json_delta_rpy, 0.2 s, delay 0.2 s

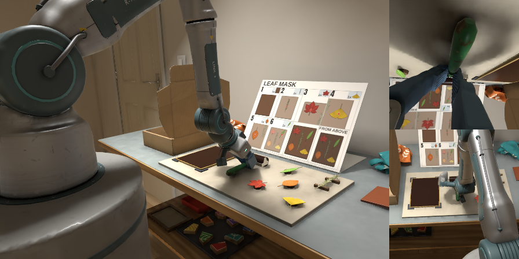R 633 -94 831, 69 -11 -72, 34 92 19, 14. Base. Camera -199 -444 1176, 81 54 -25, 54 -84 -6

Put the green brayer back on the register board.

{"arm": {"position": {"x": 0.0, "y": 0.5, "z": -0.4}, "rotation": {"roll": -0.3, "pitch": -0.4, "yaw": -0.5}, "grip": 0.31}}
